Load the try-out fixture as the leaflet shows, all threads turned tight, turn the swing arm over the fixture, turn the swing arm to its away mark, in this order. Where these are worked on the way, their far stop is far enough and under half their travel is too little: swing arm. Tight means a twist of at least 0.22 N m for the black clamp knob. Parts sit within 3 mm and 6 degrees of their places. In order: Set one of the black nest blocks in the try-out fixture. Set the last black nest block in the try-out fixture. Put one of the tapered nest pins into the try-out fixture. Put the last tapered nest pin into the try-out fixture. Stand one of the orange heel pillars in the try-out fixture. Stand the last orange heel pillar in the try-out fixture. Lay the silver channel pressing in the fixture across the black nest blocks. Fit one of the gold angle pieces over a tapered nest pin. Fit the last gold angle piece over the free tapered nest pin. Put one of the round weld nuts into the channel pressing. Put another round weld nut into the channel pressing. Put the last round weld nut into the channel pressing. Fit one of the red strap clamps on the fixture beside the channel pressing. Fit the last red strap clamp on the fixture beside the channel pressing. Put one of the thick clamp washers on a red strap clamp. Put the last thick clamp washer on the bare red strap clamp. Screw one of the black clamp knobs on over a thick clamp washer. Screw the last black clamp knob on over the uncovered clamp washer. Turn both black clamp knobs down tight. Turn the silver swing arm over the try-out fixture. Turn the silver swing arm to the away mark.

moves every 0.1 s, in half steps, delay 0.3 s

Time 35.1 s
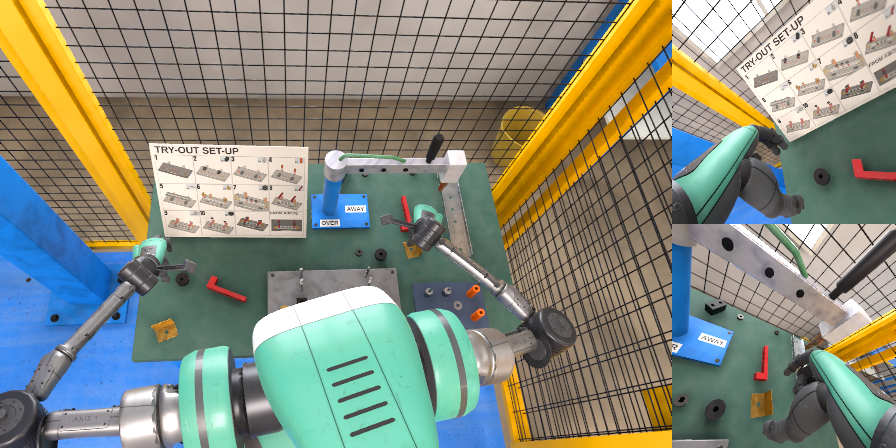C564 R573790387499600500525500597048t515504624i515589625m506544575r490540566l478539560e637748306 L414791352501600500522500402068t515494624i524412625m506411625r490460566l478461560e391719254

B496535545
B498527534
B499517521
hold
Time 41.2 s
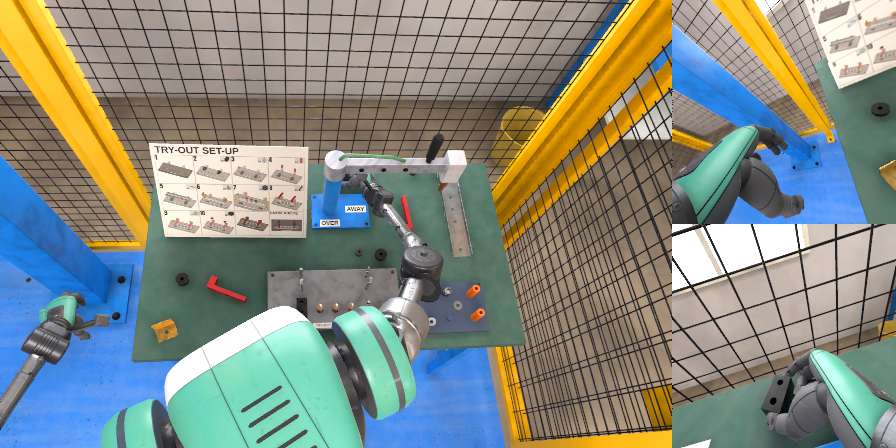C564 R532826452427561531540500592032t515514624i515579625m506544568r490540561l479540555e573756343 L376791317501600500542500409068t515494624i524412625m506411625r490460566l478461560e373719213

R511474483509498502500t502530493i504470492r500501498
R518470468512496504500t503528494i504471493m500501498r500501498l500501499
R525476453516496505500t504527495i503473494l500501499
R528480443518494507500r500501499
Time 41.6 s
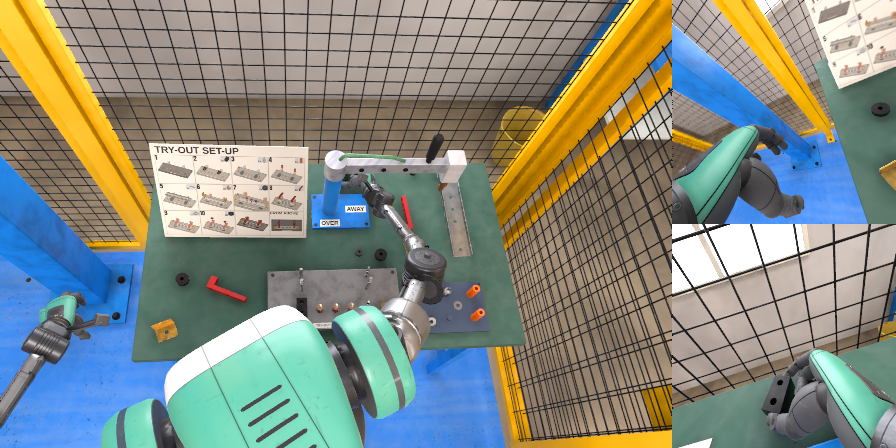C564 R532824451427561532540499592032t514514624i515579625m506544565r490541558l479540552e575756342 L376791317501600500542500409068t515494624i524412625m506411625r490460566l478461560e373719213

R531478437516492508500r500501499l500501499
R528472425514488509500t504528494r499502499
R525466412512484507500t504529493i502472493
R523458402508480506500t504532492i503469492
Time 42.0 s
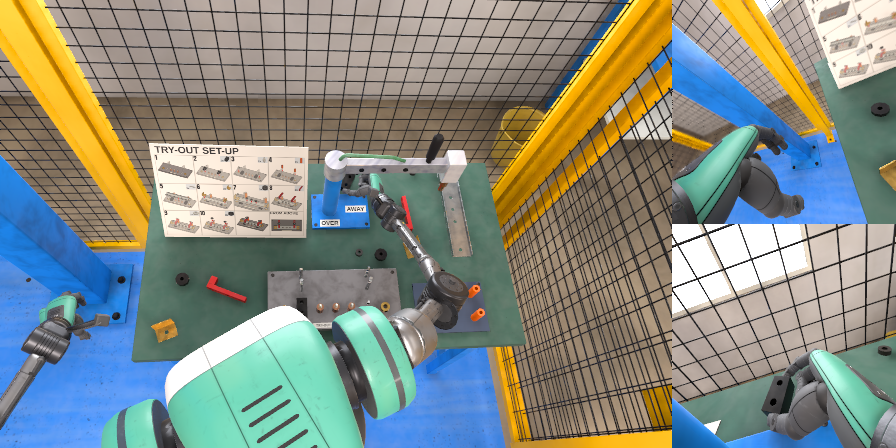C564 R538818438423553536536489593033t514514625i515579625m506545563r490542556l478541551e589762325 L376791317501600500542500409068t515494624i524412625m506411625r490460566l478461560e373719213

R516456397502478504500t505534491i504467491
R509456397497478503500
R504458400496478502500t504532492i505468491e547436443
R502460399494478501500e537444435
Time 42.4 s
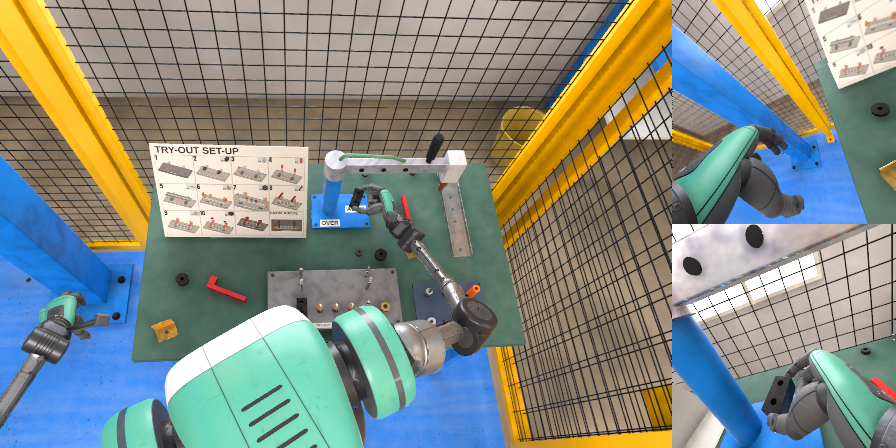C564 R544811420418549530526485595033t514514624i514579625m506545563r490543556l478542551e599758312 L376791317501600500542500409068t515494624i524412625m506411625r490460566l478461560e373719213

R505460393494480501500t503530493i504470493e531444427
R507462397496482499500e520454421
R506468410498486499500t503529494i503472493e505486409
R507476418500490500500e490518399
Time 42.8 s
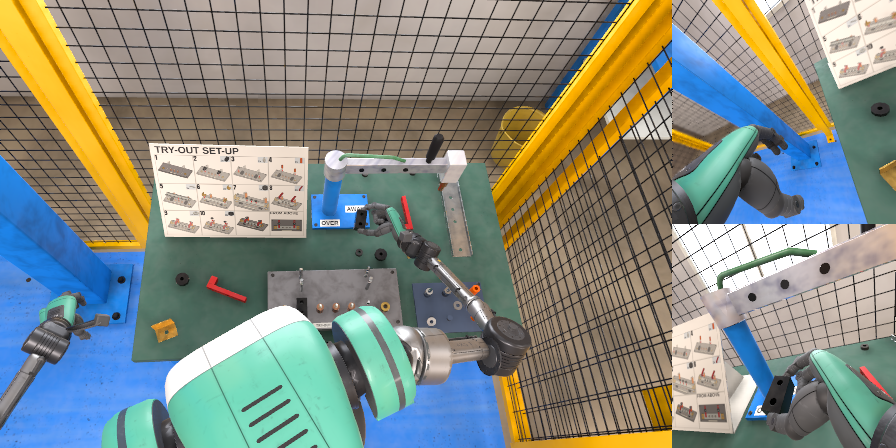C564 R546801394415551515510488599033t515514624i515579625m506545563r489543556l478542551e612742294 L376791317501600500543500409068t515494624i524412625m506411625r490460566l478461560e373719213

R512480412500492500500t504528494e471534381
R516480395503494500500e447540359
R518484383503496500500i503472494e422540349
R517492377503498500500e398538353
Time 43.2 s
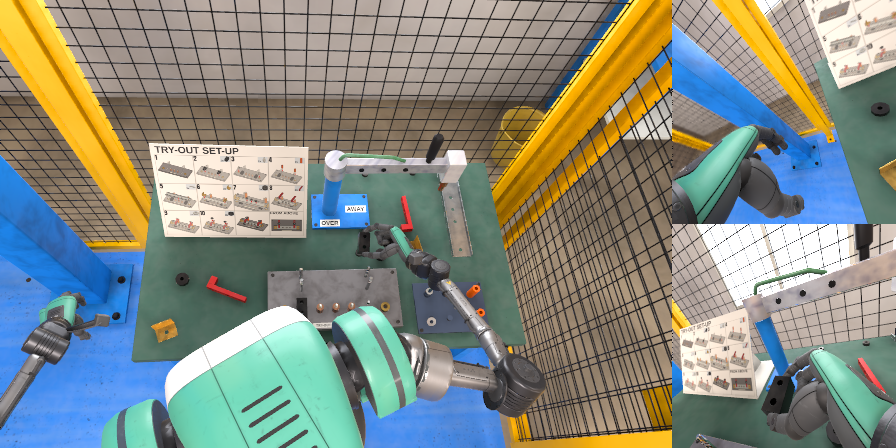C564 R547795377415552509502488599033t514514624i515579625m506545563r489543556l478542551e612741279 L376791317501600500543500409068t515494624i524412625m506411625r490460566l478461560e373719213

R516502389500498497500e400526385
R513516415492496494500
R506542448484492492500t502527494i504473494e454520471
R499578479476490491500e497522513
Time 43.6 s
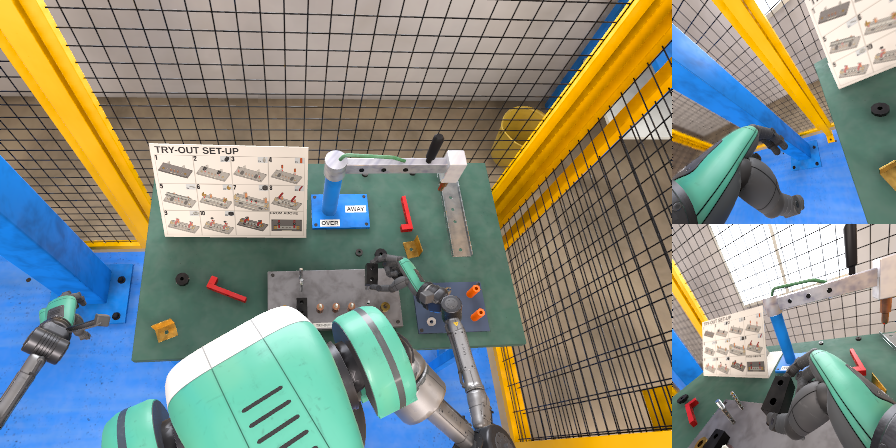C564 R551792349416554508500484599033t515514625i514579625m506545563r489543556l478542551e591750241 L376791317501600500543500409068t515494624i524412625m506411625r490460566l478461560e373719213

R498594496481492492500t502526495i504474495
R500588503490496497500
R500562500
R498530499498500499500
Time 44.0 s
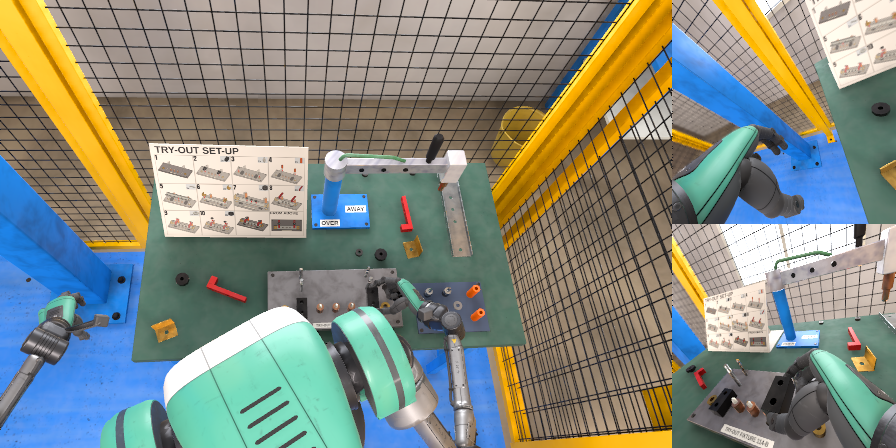C564 R552804342420560497493496600033t515514624i514579625m506545563r489543556l478542551e586753238 L376791317501600500543500409068t515494624i524412625m506411625r490460566l478461560e373719213

hold
Ri504473494
Rt503528494i504472493
hold
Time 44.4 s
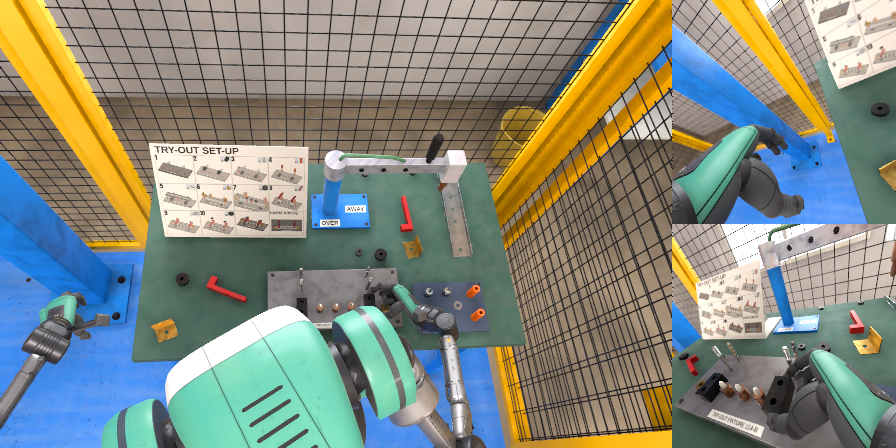C564 R552815342421561494492499600033t515514624i514579626m506545563r489543556l478542551e587757243 L376791317501600500542500409068t515494624i524412625m506411625r490460566l478461560e373719213

Rt503529493i504471492
Rt503530493i504470492
hold
R502504501500500503500t504533492i503469491
R506508502499502507500
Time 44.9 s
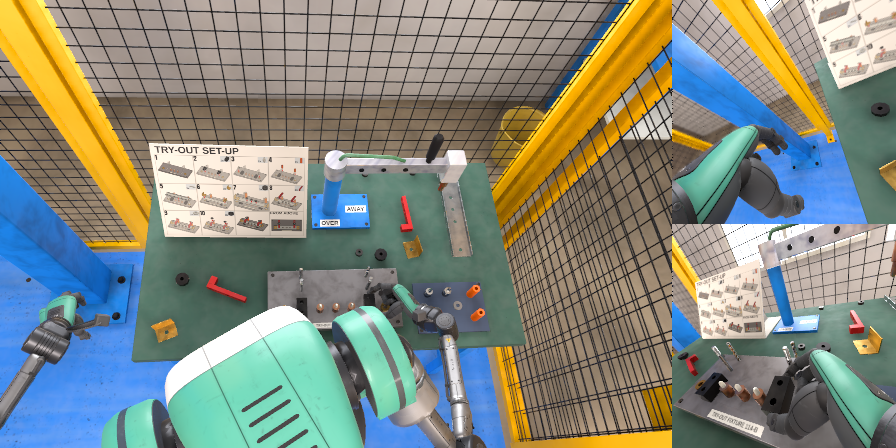C564 R552815342421561494492499600033t515514624i515578625m506545563r489543556l478542551e587757243 L376791317501600500542500409068t515494624i524412625m506411625r490460566l478461560e373719213

R506510502501502508500
R504512501499502507500
R503512503
R502512501t505531493i503470492
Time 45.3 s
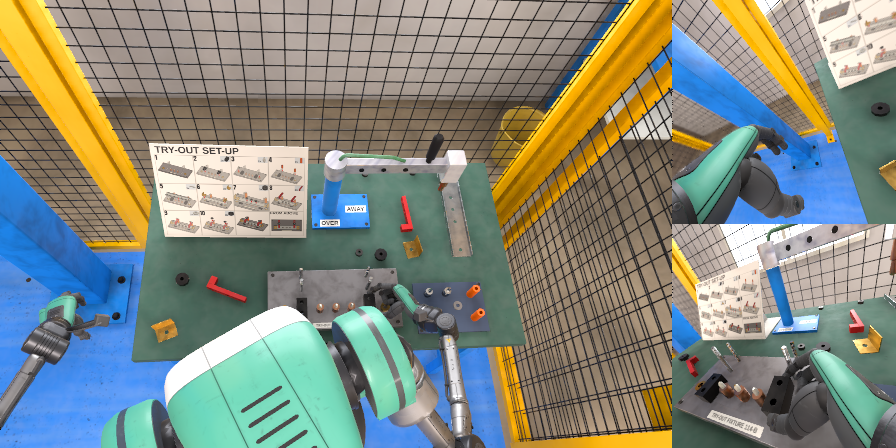C564 R552815343419559495493499600033t514514624i516578625m506545563r489543556l478542551e587758243 L376791317501600500542500409068t515494624i524412625m506411625r490460566l478461560e373719213

R500508500
R500506500
Rt504530493i503471493
hold
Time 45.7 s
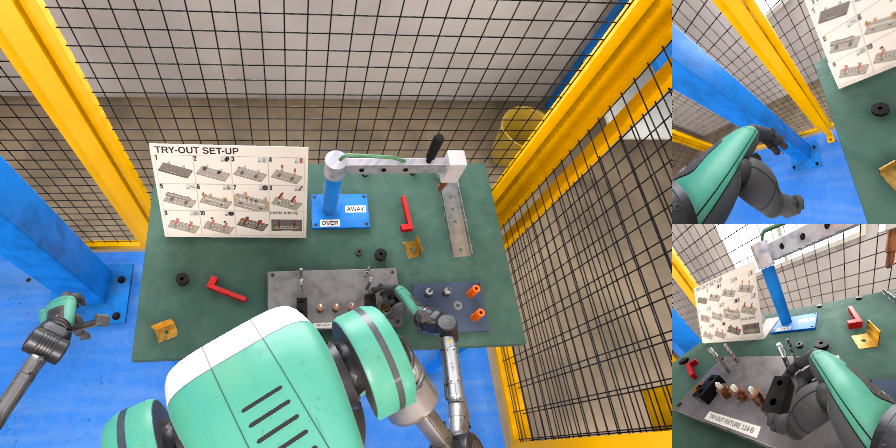C564 R553818343418556495494499600033t514514624i516578625m506545563r489543556l478542551e586760244 L376791317501600500542500409068t515494624i524412625m506411625r490460566l478461560e373719213

hold
R500506500
R500510500
R500512500
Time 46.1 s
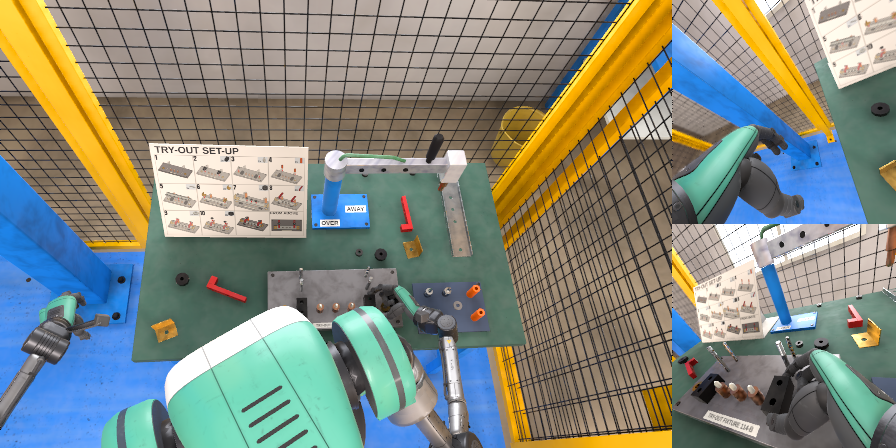C564 R553818343418557495494499600033t515514624i516578626m506545563r489543556l478542551e586761245 L376791317501600500542500409068t515494624i524412625m506411625r490460566l478461560e373719213

R500512500t503523496i501478496
R501510498t501508499i500492499
R501504498t500499500i501500500
Rt500499500i501501500
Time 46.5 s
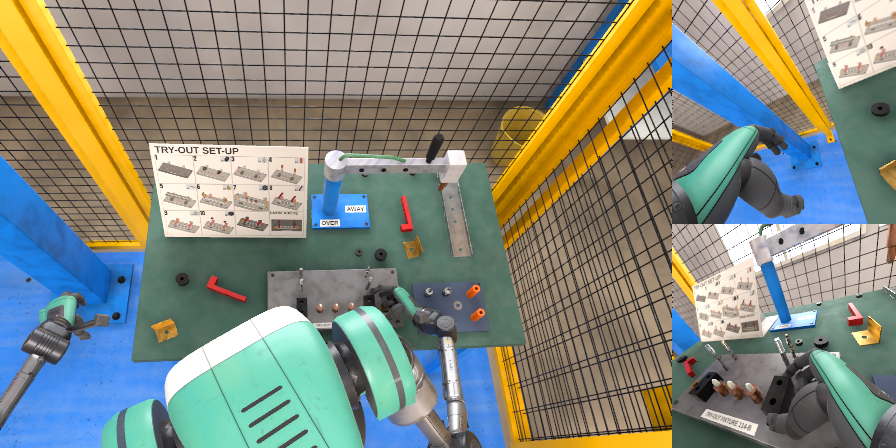C564 R552820343418556495494499600033t515514624i516578626m506545563r489543556l478542551e586762245 L376791317501600500542500409068t515494624i524412625m506411625r490460566l478461560e373719213

Rt500498500i501501500
Rt500498500i500502500
Rt500494500i500505500m500500502r500499501l500499501
Rt500495500i499506500m500499505r500499502
Rt500497500i499504500m500500506r500498506l501498505
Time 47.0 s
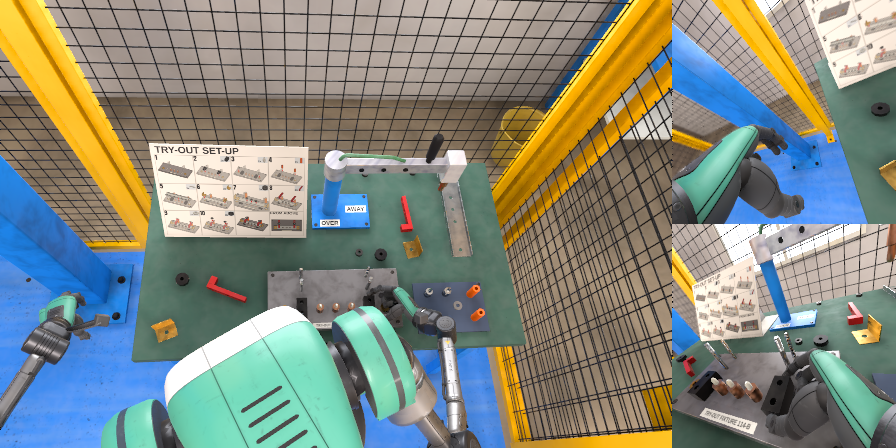C564 R552821343418556495494499600037t515511624i516581626m506545563r489543556l478542551e585762245 L376791317501600500542500409068t515494624i524412625m506411625r490460566l478461560e373719213

Ri499500500m500500506r500499504l501499504
Rt500501500i500499500m500500506r501497504l501499506
Rr500499505
Rl501499504
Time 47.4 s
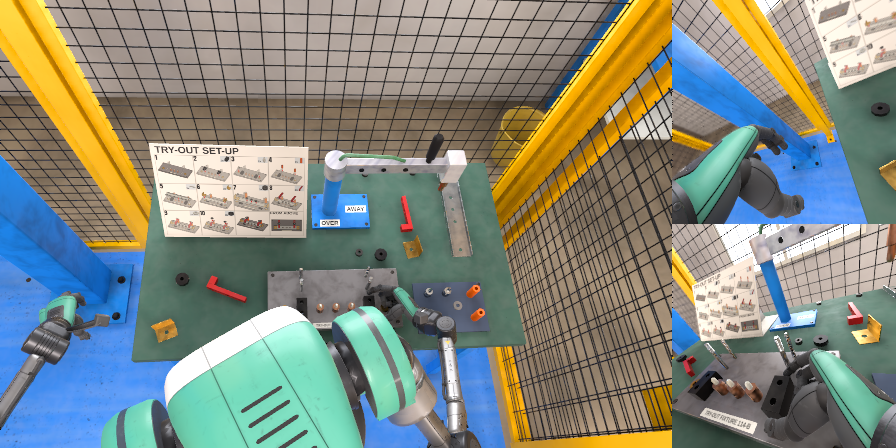C564 R552821343418557495494499600044t515507624i515587626m506544569r490541561l478540555e586762245 L376791317501600500542500409068t515494624i524412625m506411625r490460566l478461560e373719213

Rr500501503l500500502
Rm500500501
R500498500t500498500i500502500
R501478498
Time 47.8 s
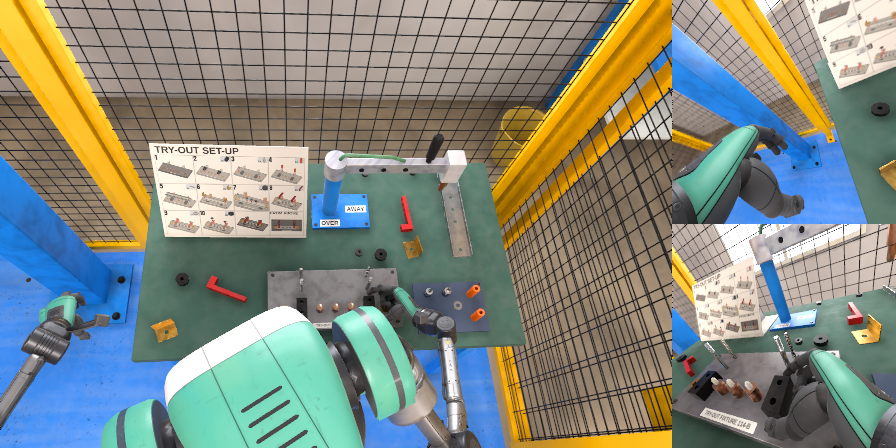C564 R552821343418557495494499600043t515507624i515586626m506544574r490540565l479539559e586762245 L376791317501600500542500409068t515494624i524412625m506411625r490460566l478461560e373719213

R503452497500502500500e501476477
R504430495502504501500
R505422494
R500426500500498500500
R494440508500496500500
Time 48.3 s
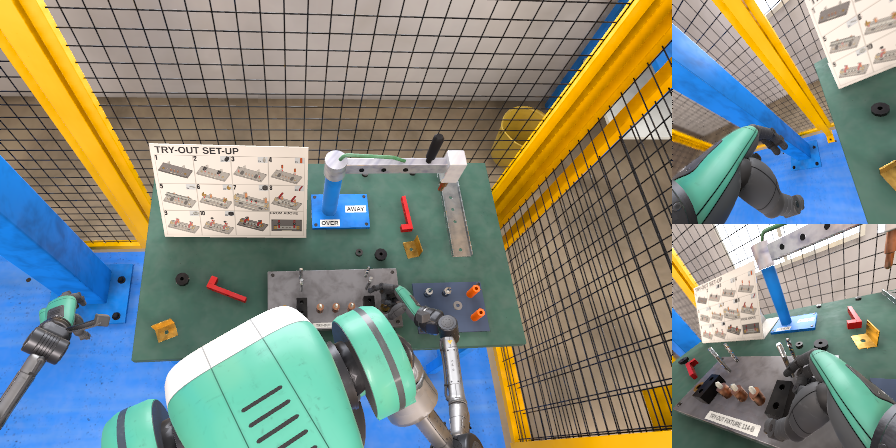C564 R553815343418557496495499600045t515506624i515588626m506544574r490540566l478539560e586759243 L376791317501600500542500409068t515494624i524412625m506411625r490460566l478461560e373719213

R494468508
R499492504
hold
R500502500
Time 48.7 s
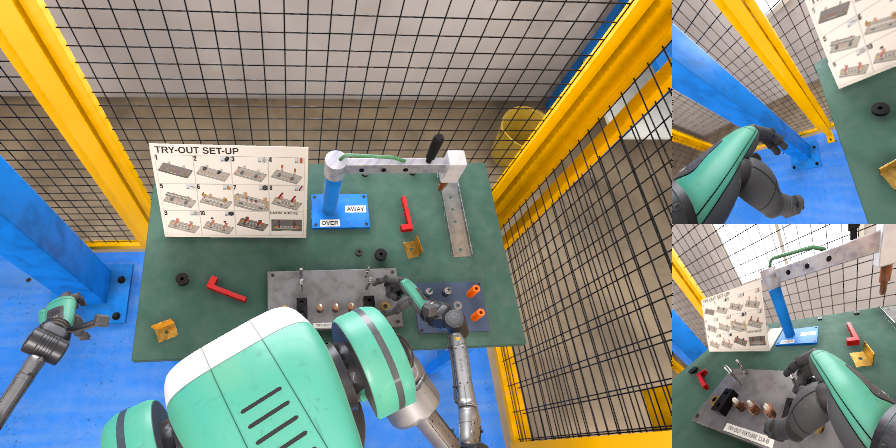C564 R553798342418557496494499600045t515506624i515588626m506544574r490540566l478539560e589751240 L376791317501600500543500409068t515494624i524412625m506411625r490460566l478461560e373719213

hold
Rt500498500i501503500m500499504
Rt500493500i503509500m499504522
Rt500487500i506513500m499527543
Rt500485498i506512499m500552544
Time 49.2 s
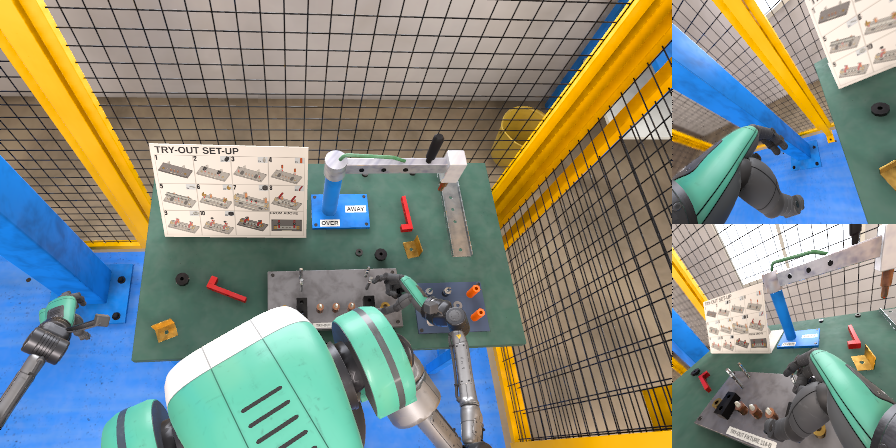C564 R553798343418557496494499600045t515506624i515588626m506544574r490540566l478539560e589751240 L376791317501600500542500409068t515494624i524412625m506411625r490460566l478461560e373719213

Rt500489498i505508499m501555527
Ri503505499m501538508
Rm501517500
hold
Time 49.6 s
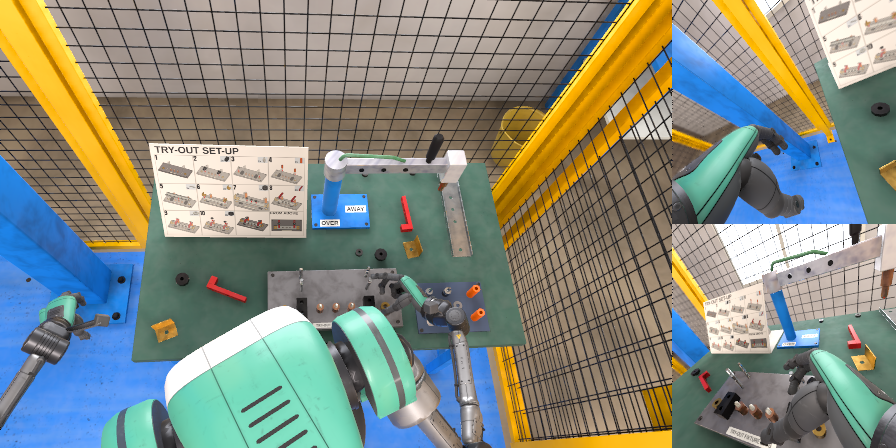C564 R553798343418557496494499600084t515492624i521602625m505579623r490540566l478539560e589751240 L376791317501600500542500409068t515494624i524412625m506411625r490460566l478461560e373719213

hold
hold
hold
hold
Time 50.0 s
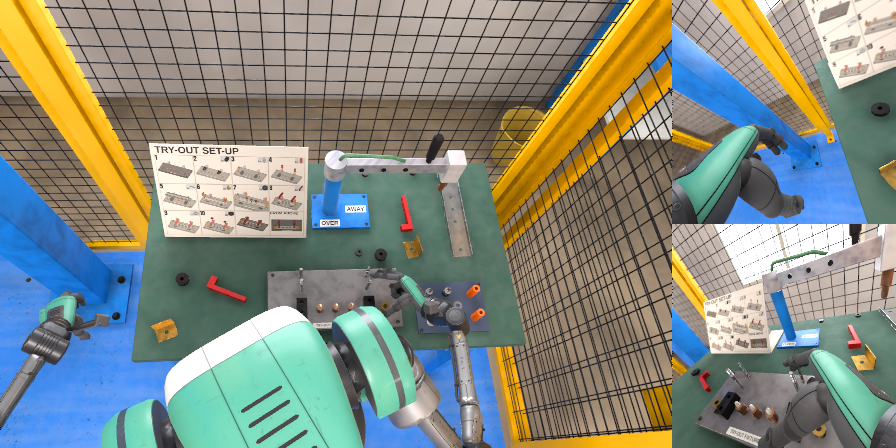C564 R553798343418557496494499600096t515488623i523604625m506606625r490540566l478539560e589751240 L376791317501600500542500409068t515494624i524412625m506411625r490460566l478461560e373719213

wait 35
R503506505500502500500t500503501i500499500
R518526541506522502500t500511502i500494501m500494500
R536548579512546504500t500516501i500489500m500489500
R545556593516558503500t500514500m500488500
R544554592516562500500t500510500i501496498m500488500e475546518
R535544577509558495500t500510500i501494499m500488500
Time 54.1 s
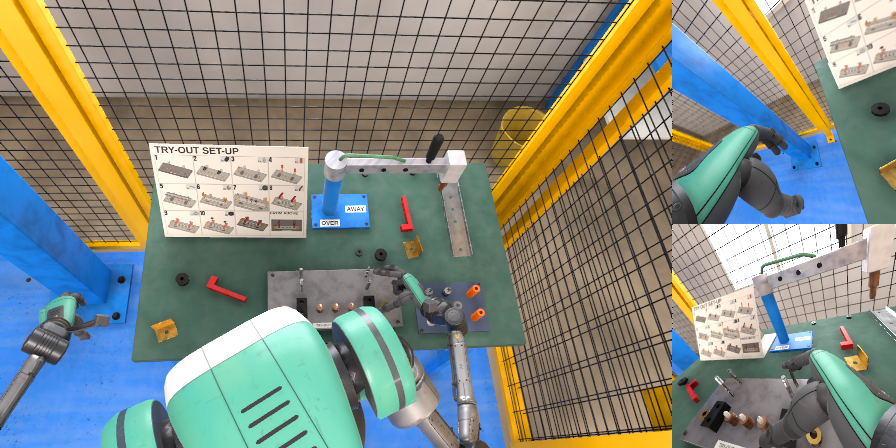C564 R555801349417555507505496600091t515494624i523598627m506603625r490540566l478539560e588754241 L376791317501600500542500409068t515494624i524412625m506411625r490460566l478461560e373719213

R529532562506552492500t500514500i500489500m500488500e537488525
R523520555506546492500t500512500i500487500m500488500e589444552
R519514544502544491500t500510500i500488500m500488500e619414582
R516512531496542492500t500502500i500489500m500493500e592428583
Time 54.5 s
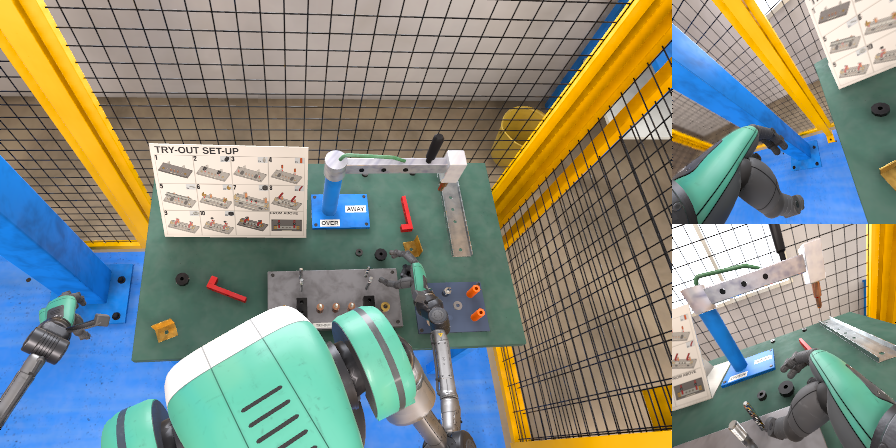C564 R565812371431554548550488586059t515512624i524587625m506585625r490540566l478539560e586763247 L376791317501600500543500409068t515494624i524412625m506411625r490460566l478461560e373719213

R518512525492544491500t500502500i500495500m500495500e543474558
R518502525489552488500t500499500i499500500m500499500e511512540
R518492520482558488500t501508499i500497500m500495499r500500499l501500499e503526544
R521482509476560488500t500501500i500498500m500498500r500500501l501500500e499530546
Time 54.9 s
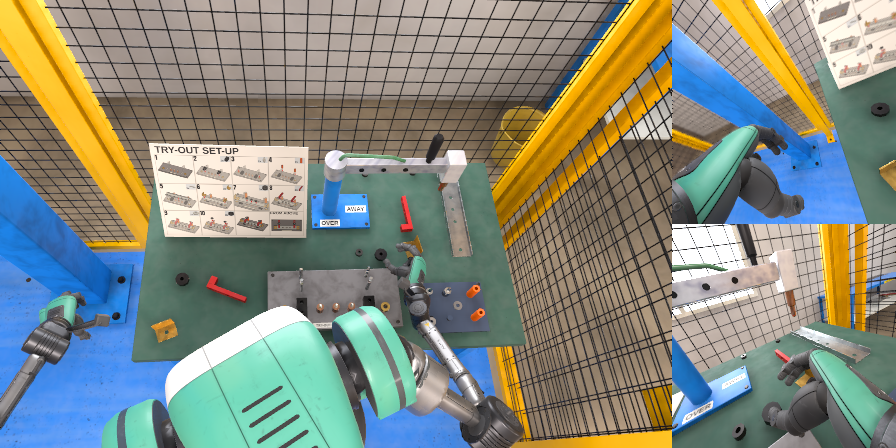C564 R569814378449557564571486569039t515520624i524573625m506574625r490540566l478539560e602752259 L376790317501600500542500409068t515494624i524412625m506411625r490460566l478461560e373719213

R527474499473562489500t500506499i500497499m500497499r499500500e492536548
R535466485472562490500t500498500i501500500m500501500r500500501e487536541
R545462470471560492500i500501500e485534534
R552464455468558495500i500501501e486530527
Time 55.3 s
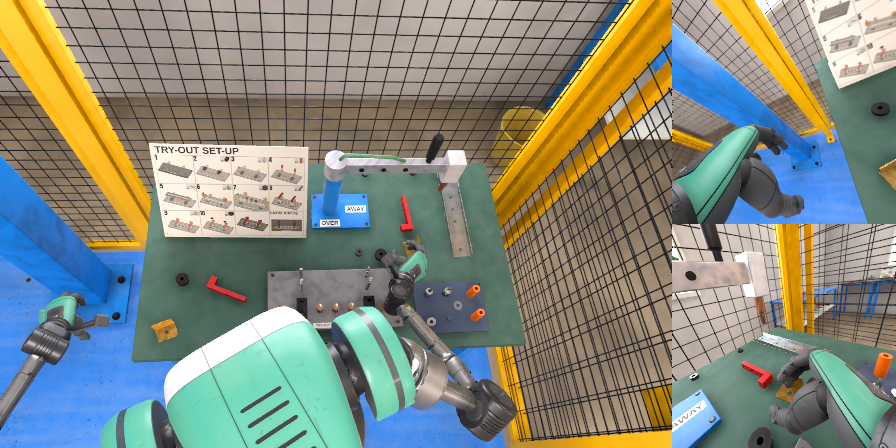C564 R575812382483570569592487536033t515524624i524571625m506571625r490540566l479539559e602757268 L376791317501600500543500409068t515494624i524412625m506411625r490460566l478461560e373719213

R554472443464556499500e485526524
R547484443460550508500e484526526
R536498449459544516500e493514533
R524504471470530517500e551438554
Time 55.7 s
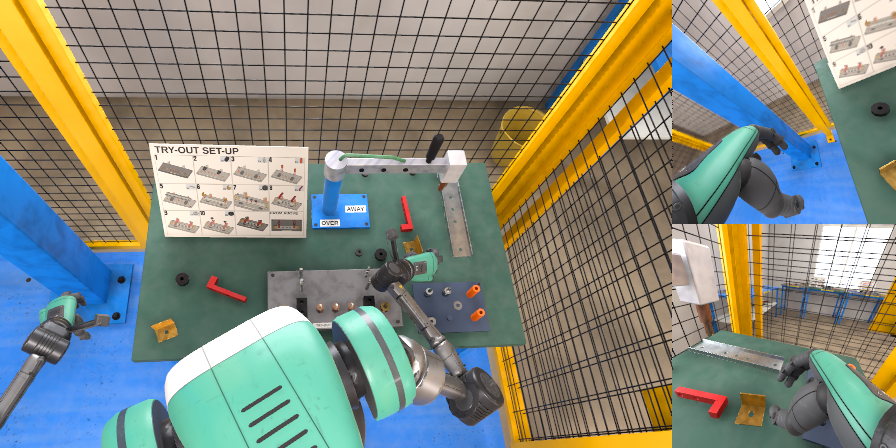C564 R587805373513585551599486497034t515522624i524572626m506571625r490540566l479539560e599764276 L376791317501600500542500409068t515494624i524412625m506411625r490460566l478461560e373719213

R507504485481518513500e581382568
R499506489484512510500e549420550
R500506487487512510500e515472523
R503506487488512511500e507486511
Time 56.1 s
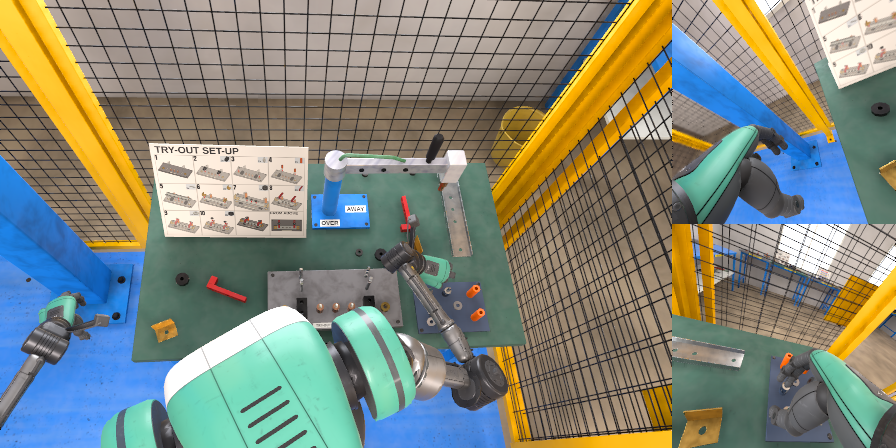C564 R594804363515596525596492474035t515522624i524572626m506572625r490540566l479539560e602762283 L376791317501600500542500409068t515494624i524412625m506411625r490460566l478461560e373719213

R503504490488510511500e508480512
R506510489487510510500e507480513
R506524487486512514500e506484512
R505536484483514517500e501498506
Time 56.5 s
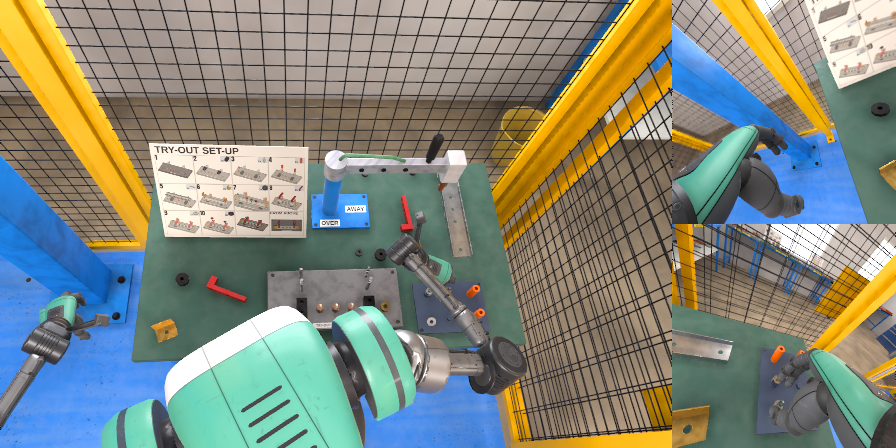C564 R594805360509599514594496466035t515522624i524572626m506572625r490540566l479539560e608751290 L376791317501600500543500409068t515494624i524412625m506411625r490460566l478461560e373719213

R504528488488510511500e499506502
R504512495496504505500
R501504498499502502500
hold
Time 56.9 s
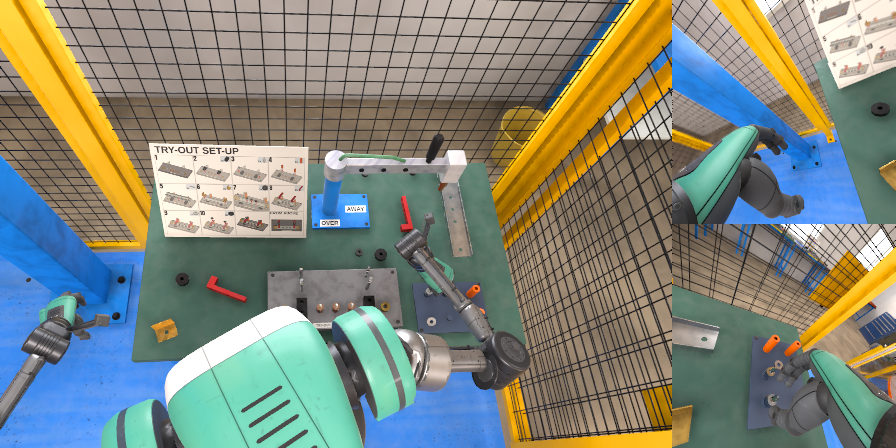C564 R595811357499600502591502458035t515522624i524572626m506572625r490540566l479539560e609749292 L376791317501600500543500409068t515494624i524412625m506411625r490460566l478461560e373719213

hold
hold
R499520492497500500500
R501538483496500499500
R501548486
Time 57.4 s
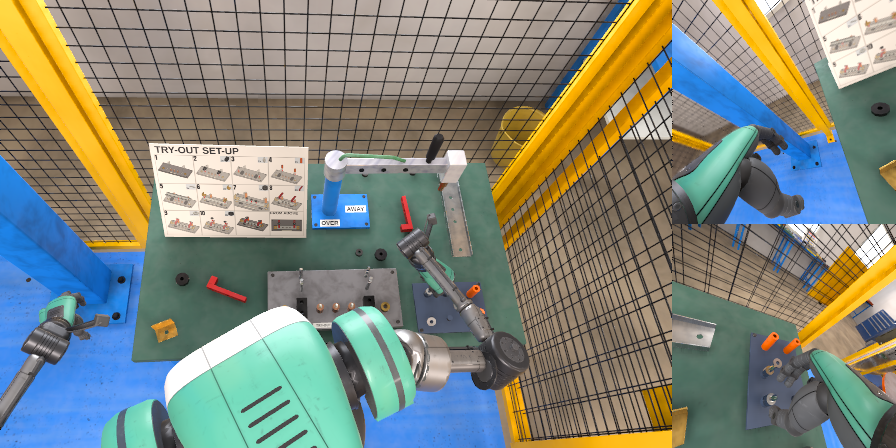C564 R595811356499600502590502457035t515522624i524572626m506572625r490540566l479539560e609749292 L376791317501600500542500409068t515494624i524412625m506411625r490460566l478461560e373719213

R499548494t500502500i500496499m500498500
R500540500i500497499m500499500e498502509
R499528502t500506499i500496499m500498499r500500498l500500499e500498510
R500516500499500502500t500499500i500501500m500500501r499500500l500499500
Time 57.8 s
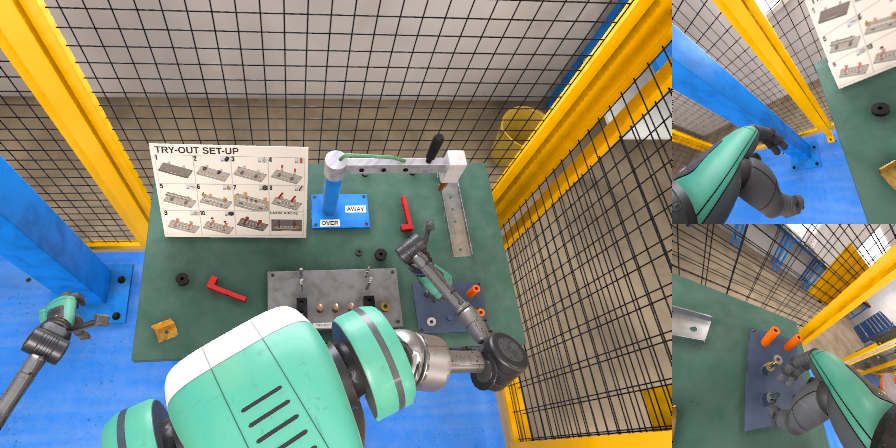C564 R595818354499600500590501457035t515522624i524572626m506572625r490540566l479539560e609750291 L376791317501600500542500409068t515494624i524412625m506411625r490460566l478461560e373719213

Rt500503500i500499500m500498500r500500499l500500499
Rt500499501i500500501m500499501r500500501l500500501
Rt500502500m500499500l500501500
Rt500506499i500497500m500497499r500500499l500500499
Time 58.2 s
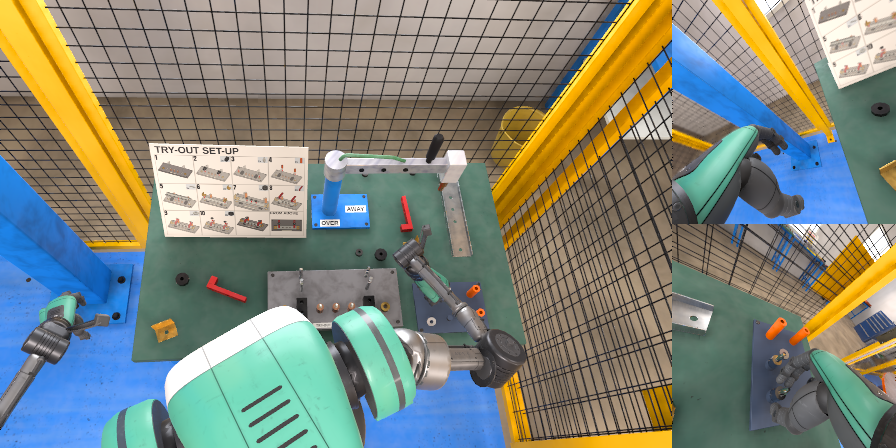C564 R595824354499600499590501457029t515525624i524569625m506570625r490540565l479539559e608751293 L376791317501600500542500409068t515494624i524412625m506411625r490460566l478461560e373719213

Rt500504500i500495500m500495500r500500501l501500500
Rt500508500i500494499m500490500r500500501
Rt500504501i500495500m500491501r500500501l500500501
Ri500495500m500495500
Rt500501499i500499500m500500499
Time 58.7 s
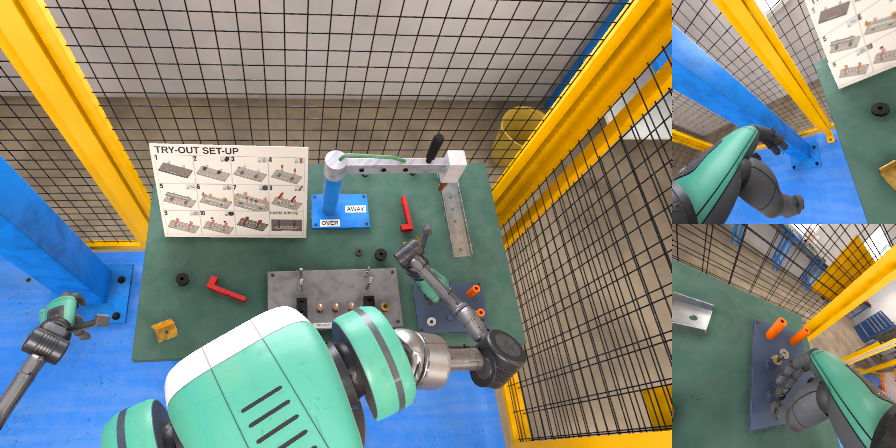C564 R595824354499600499590501457022t515530624i524566625m506566625r490540565l479539559e608751293 L376791317501600500542500409068t515494624i524412625m506411625r490460566l478461560e373719213

Rt500507497i499498499m500499498r500500498l500500498
Rt501512496i499496498m500496498r500500497
Ri499495498r500500497l501500497
Rt501511497i499494498m500495498r500500497l501501497
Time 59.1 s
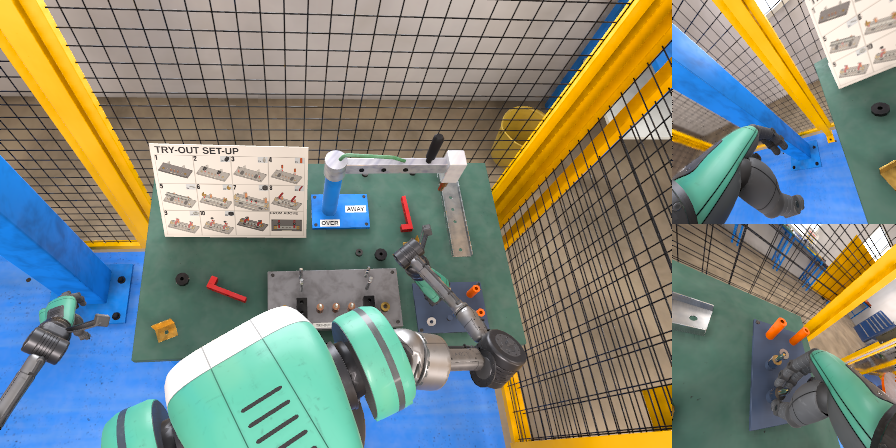C564 R595824354499600499590501457015t515531625i524562626m506560626r490540566l479539560e608751293 L376791317501600500542500409068t515494624i524412625m506411625r490460566l478461560e373719213

Ri499493498m499495498r500500497
Rr500500497l501500498
Rr500500497l500500498
hold
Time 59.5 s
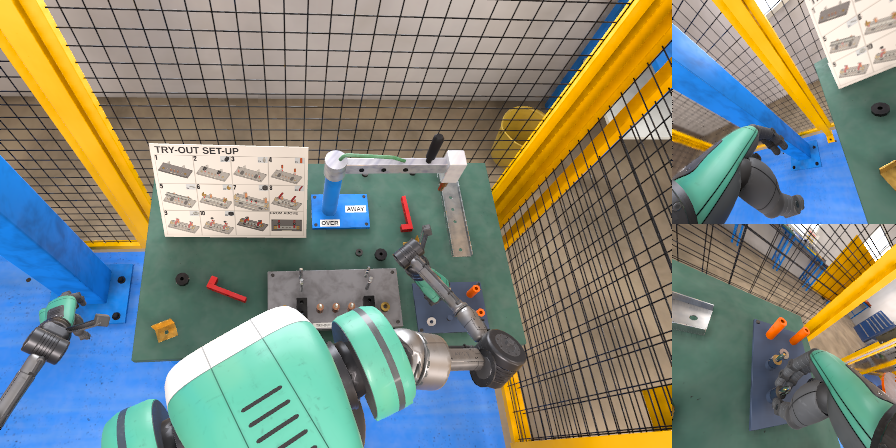C564 R595824354499600499590501457013t515533624i524562625m507560625r490540562l479540556e608751293 L376791317501600500542500409068t515494624i524412625m506411625r490460566l478461560e373719213

R500498500t502511497r500501497l500500498
R500476500
R499456502500496500500l500501498
R495460503500472500500
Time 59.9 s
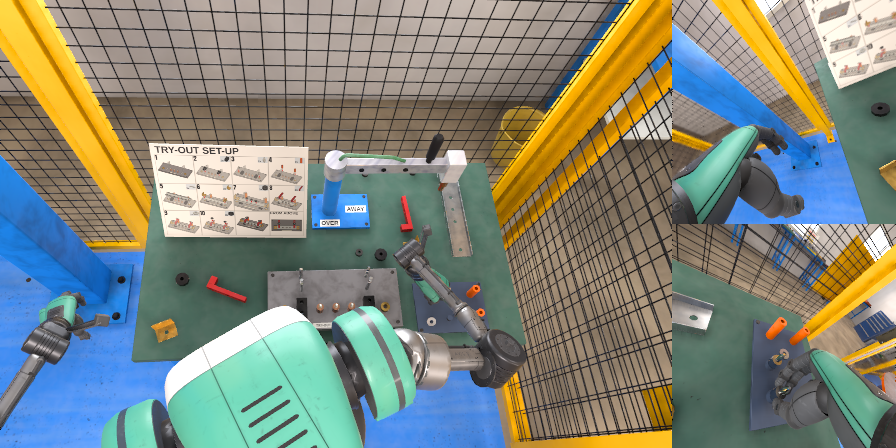C564 R595824354499600499590501457012t515533624i524562625m506559625r490540560l479540554e608751293 L376791317501600500542500409068t515494624i524412625m506411625r490460566l478461560e373719213

R491476505500448500500r499501499
R487484507500438500500e505486463
R482486509500438500500e496508448
R480488512503438500500r500501499l500501499e488520441
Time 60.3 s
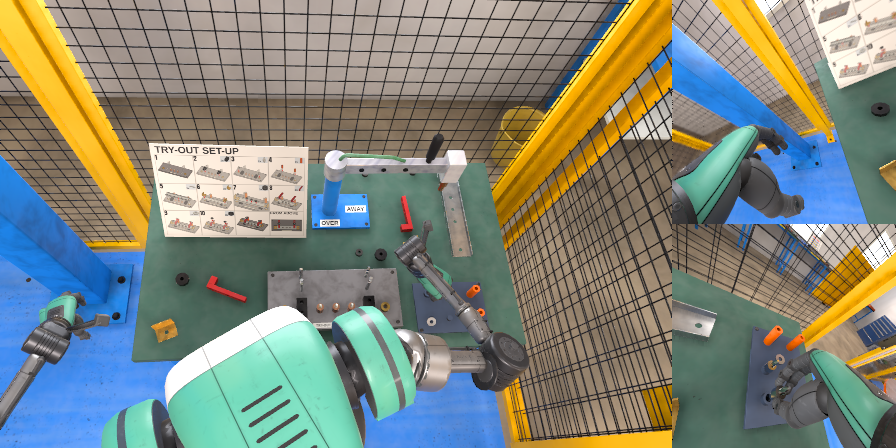C564 R594816354498600499594501465012t515534624i524562625m506559625r490541557l478541552e609749291 L376791317501600500542500409068t515494624i524412625m506411625r490460566l478461560e373719213

R477490512503436500500e485522436
R476492514503436500500e481522438
R476494514503436500500e476522437
R477496512501436498500e471524438
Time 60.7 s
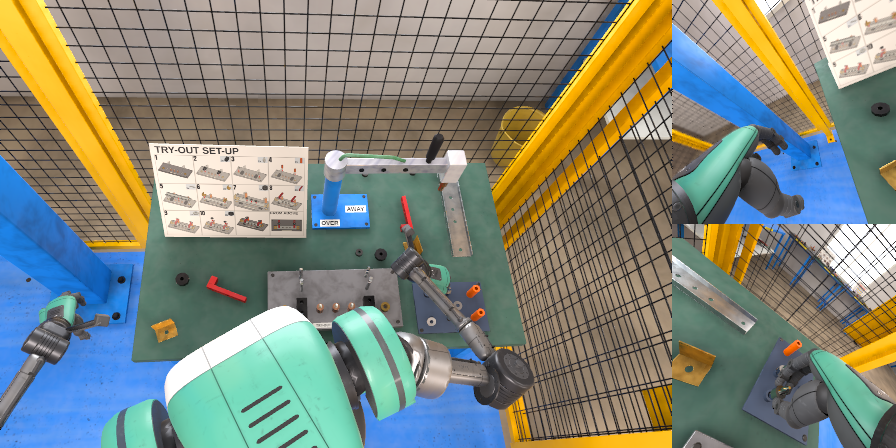C564 R591813356498600500599502511012t515534624i524562625m506559625r490542557l478541552e609749281 L376791317501600500543500409068t515494624i524412625m506411625r490460566l478461560e373719213

R480498512501438498500e470520442
R480502512501438498500e469518446
R477502509500436500500e468518451
R474500510500436500500e472516462
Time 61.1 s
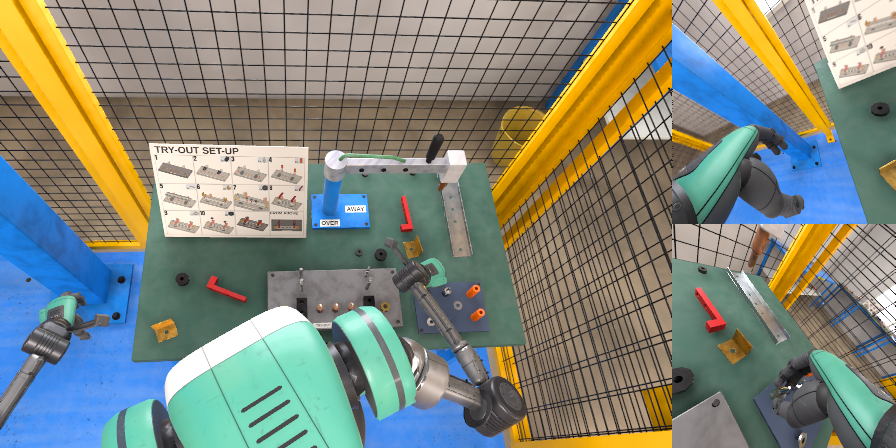C564 R585811359498600500582501557012t515534624i524562625m506559625r490542556l478542551e604754268 L376791317501600500542500409068t515494624i524412625m506411625r490460566l478461560e373719213

R474500510502436501500e474514471
R473500511500436503500e481512482
R474498510500442503500e488510493
R484500507502464501500e494506498
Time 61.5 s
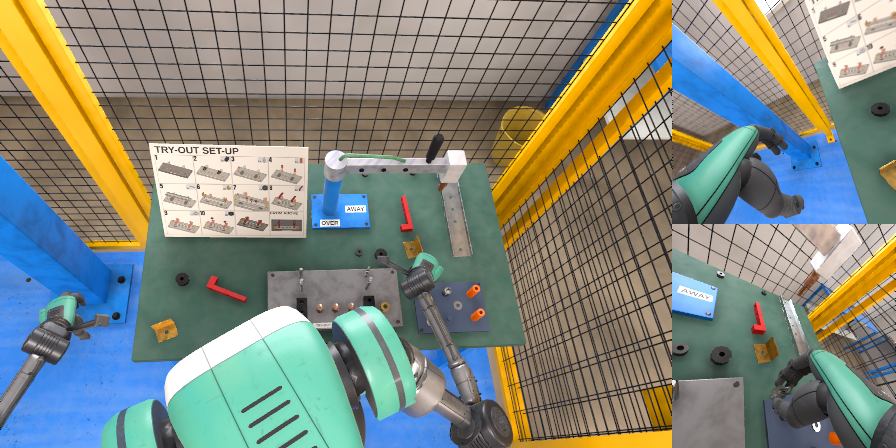C564 R580810362499600501541500591012t515534624i524562625m506559625r490542556l478542551e597758257 L376791317501600500543500409068t515494624i524412625m506411625r490460566l478461560e373719213

hold
hold
hold
B499499498
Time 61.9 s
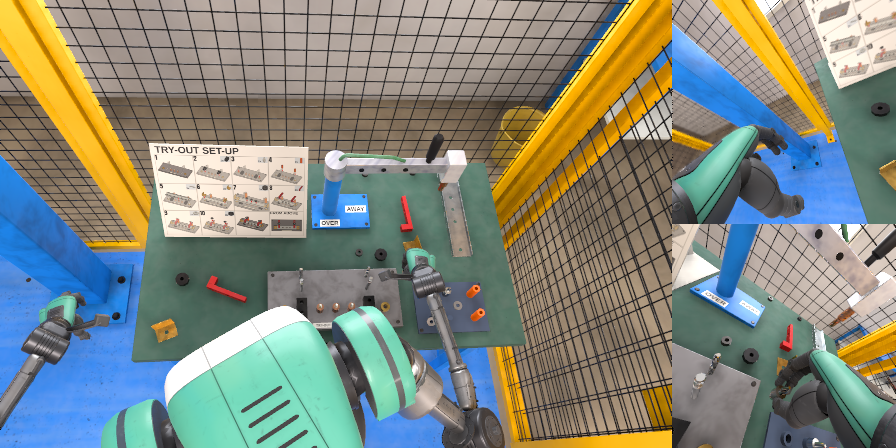C564 R575809364498600501508499600012t515534624i524562625m506559625r490542556l478542551e595760256 L376791317501600500542500409068t515494624i524412625m506411625r490460566l478461560e373719213

B494495491
R500502500 B488488481
B482482471
B476478463
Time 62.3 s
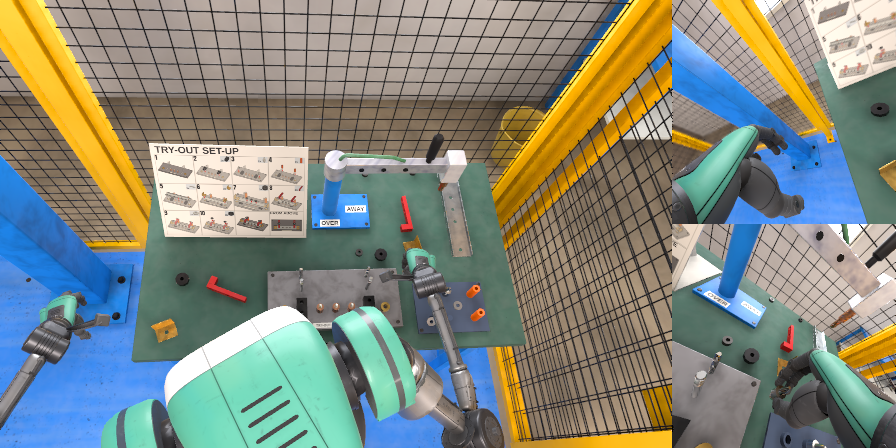C564 R577809363498600501510499600012t515534624i524562625m506559625r490542556l478542551e596760254 L377791318501600500541500409068t515494624i524412625m506411625r490460566l478461560e374719214

B472474457
B469471452
B468470449
B467470449
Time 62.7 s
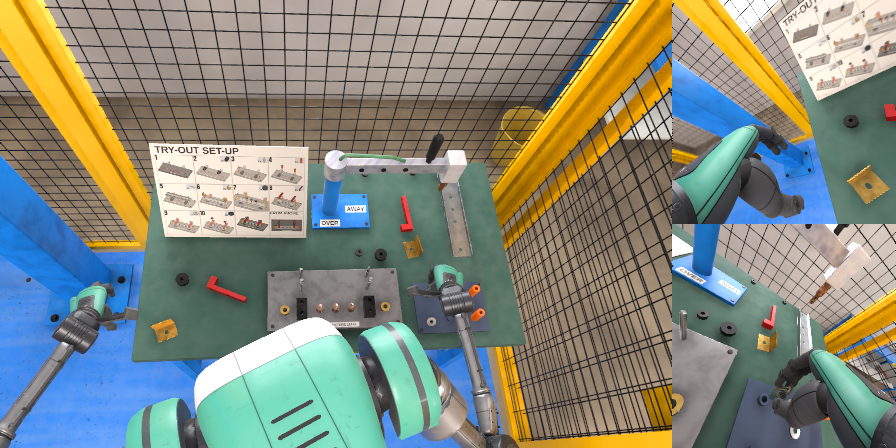C564 R601809348498600501520499598012t515534624i524562625m506559625r490542556l478542551e608760238 L397791325501600500531500405068t515494624i524412625m506411625r490460566l478461560e383719222

Ri498492498m501496499r500501500 B469470451
B471472455
B475476461
B480481469
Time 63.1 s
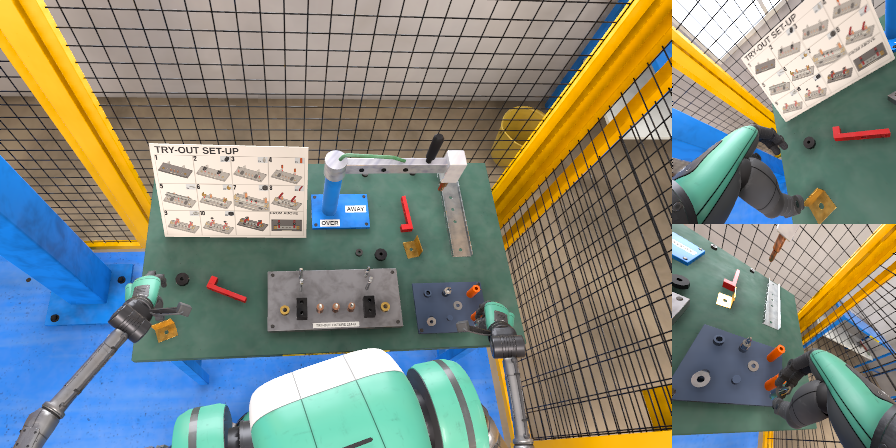C564 R627809326498600502533499594012t515534624i524562625m506559625r490542556l478542551e618760220 L423791331501600500518500402068t515494624i524412625m506411625r490460566l478461560e392719230

B486487478
B493493488
hold
hold
